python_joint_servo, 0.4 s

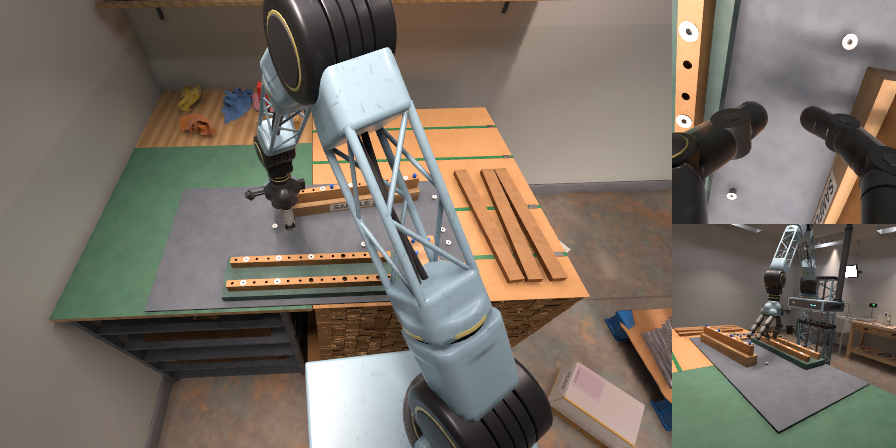R joints -26 42 -2 104 3 34 12, 655 277 138, -1 1 -100, 99 16 -1, 25, tips 0 -25 176, 30 124 157, 0 23 178, -30 125 157. Torso joints 728. Camera 13 195 939, 60 -7 -80, -11 -99 0
arm.servo_j([-0.461, 0.739, -0.038, 1.820, 0.060, 0.588, 0.218])
arm.gripper.move(0.025)
arm.move_thumb(0.000, -0.025, 0.176)
arm.move_index(0.030, 0.124, 0.157)
arm.move_middle(0.000, 0.023, 0.178)
arm.move_ring(-0.030, 0.125, 0.157)
torso.move(0.728)

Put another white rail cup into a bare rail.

arm.servo_j([-0.453, 0.896, 0.012, 1.595, -0.002, 0.648, 0.091])
